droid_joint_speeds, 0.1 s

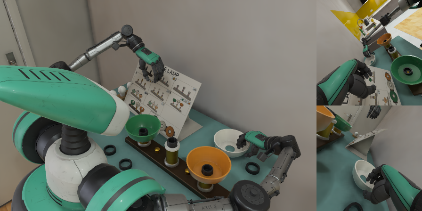R joints 86 37 -79 45 137 -69 -82, 654 -195 53, 9 33 -94, 24 91 34, 27, tips 15 26 124, 21 68 125, 4 68 125, -12 68 122, -28 71 109. L joints 109 55 -77 76 128 -86 -52, 539 228 273, 3 -15 -99, -17 97 -15, 27, tips 15 -25 125, 21 -68 125, 4 -67 125, -13 -68 122, -27 -71 109. Torso joints 226. Base. Camera -137 -504 823, 57 59 -57, 71 -70 -1

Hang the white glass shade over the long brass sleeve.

[-0.03, -0.05, -0.01, -0.07, -0.05, 0.00, -0.04, 0.72, 0.000, 0.000, 0.000, 0.000, 0.000, 0.000, 0.000, 0.000, 0.000, 0.000, 0.000, 0.000, 0.000, 0.000, 0.000, 0.00, 0.00, 0.00, 0.00, 0.00, 0.00, 0.00, 0.72, 0.000, 0.000, 0.000, 0.000, 0.000, 0.000, 0.000, 0.000, 0.000, 0.000, 0.000, 0.000, 0.000, 0.000, 0.000, 0.000, 0.000, 0.000, 0.00]
